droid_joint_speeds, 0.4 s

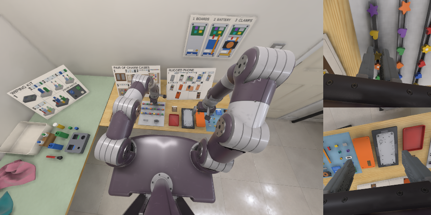R joints 11 15 26 123 0 16 -11, 336 -242 1050, 0 0 -100, 0 100 0, 94. L joints -11 75 12 65 0 28 85, 527 93 843, 1 0 -100, -96 28 -1, 17. Torso joints 851. Base. Camera 9 3 1709, 48 3 -88, 6 -100 0

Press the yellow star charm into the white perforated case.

[0.00, 0.00, 0.00, 0.00, 0.00, 0.00, 0.00, 0.00, 0.31, -0.25, 0.12, 0.27, -0.04, -0.14, -0.13, 1.00, 0.000, 0.000, 0.000, 0.000]
